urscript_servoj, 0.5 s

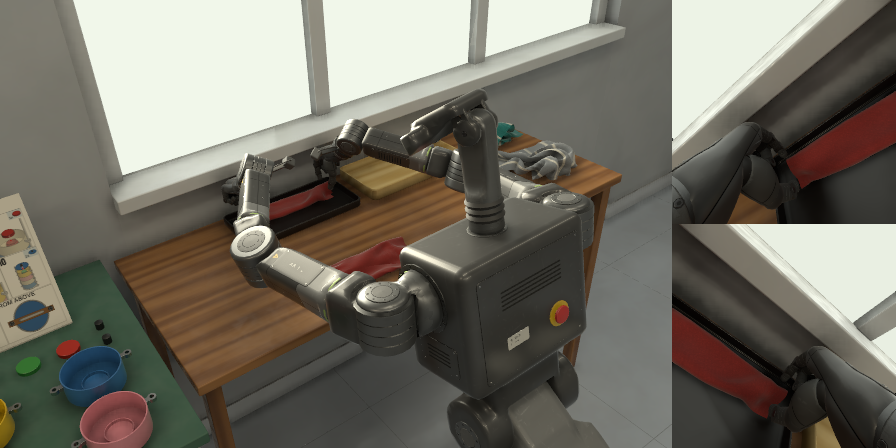R joints 94 13 -67 48 44 -62 37, 793 -118 52, 14 0 -99, 99 -1 14, 23, tips 15 21 125, 15 73 126, 6 44 75, -10 40 66, -21 39 59. L joints 97 14 -73 47 50 -59 36, 797 131 54, 14 0 -99, -99 1 -14, 23, tips 15 -21 124, 15 -73 126, 6 -44 74, -10 -40 66, -22 -39 60. Torso joints 145. Base. Camera -550 696 937, 71 -44 -55, -56 -82 -6
servoj([1.6442, 0.2202, -1.1733, 0.8443, 0.7625, -1.0744, 0.6510]) # right
rq_move(195) # right
set_thumb([0.015, 0.021, 0.125]) # right
set_index([0.015, 0.073, 0.126]) # right
set_middle([0.006, 0.044, 0.075]) # right
set_ring([-0.010, 0.040, 0.066]) # right
set_little([-0.021, 0.039, 0.059]) # right
servoj([1.6871, 0.2496, -1.2704, 0.8268, 0.8641, -1.0253, 0.6368]) # left
rq_move(195) # left
set_thumb([0.015, -0.021, 0.124]) # left
set_index([0.015, -0.073, 0.126]) # left
set_middle([0.006, -0.044, 0.074]) # left
set_ring([-0.010, -0.040, 0.066]) # left
set_little([-0.022, -0.039, 0.060]) # left
set_torso([0.145])
set_base([0.000, 0.000, 0.0000])

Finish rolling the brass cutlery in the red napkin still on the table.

servoj([1.6582, 0.3257, -1.1944, 1.0878, 0.7827, -1.2036, 0.7509]) # right
rq_move(190) # right
set_thumb([0.015, 0.020, 0.125]) # right
set_index([0.015, 0.074, 0.126]) # right
set_middle([0.006, 0.044, 0.074]) # right
servoj([1.7002, 0.3564, -1.2673, 1.0700, 0.8619, -1.1628, 0.7302]) # left
rq_move(191) # left
set_thumb([0.015, -0.020, 0.124]) # left
set_index([0.015, -0.074, 0.126]) # left
set_ring([-0.010, -0.041, 0.066]) # left
set_little([-0.021, -0.039, 0.059]) # left
set_torso([0.146])
set_base([0.000, 0.000, -0.0003])
